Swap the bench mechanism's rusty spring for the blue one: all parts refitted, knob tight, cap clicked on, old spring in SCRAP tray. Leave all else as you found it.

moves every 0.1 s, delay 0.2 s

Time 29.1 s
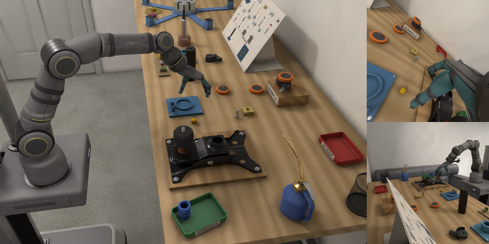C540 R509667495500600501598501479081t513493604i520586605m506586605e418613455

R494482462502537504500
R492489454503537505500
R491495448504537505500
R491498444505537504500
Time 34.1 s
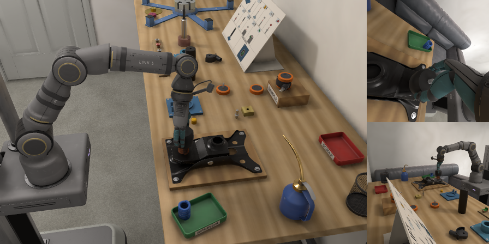C540 R500674446504598520480521404057t514507604i519576607m505575605e425616450

R502500498501435500500i500499501m500488499
R502500499500434500500t499518499m500489499
R502500499500434500500t499517499i500499500
R502500499501434500500i500498500
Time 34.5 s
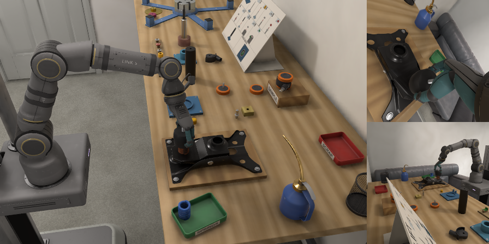C540 R500674446490598519544521413057t514506604i519577607m505575605e414609446

R502500499501435500500
R502500500501435499500
R502500500501434499500
R501500500501434499500
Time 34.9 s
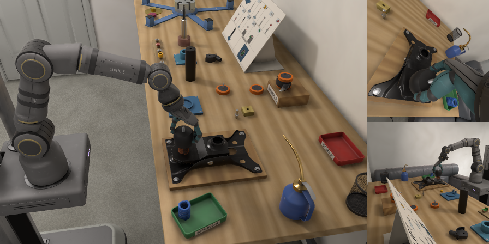C540 R500674446478598503596522482057t514506605i520577607m505575605e408607441

R501500500501434500500
R501500501501434500500e526511482
R501500501501434500500
R500500501501434500500t498516499m501489499
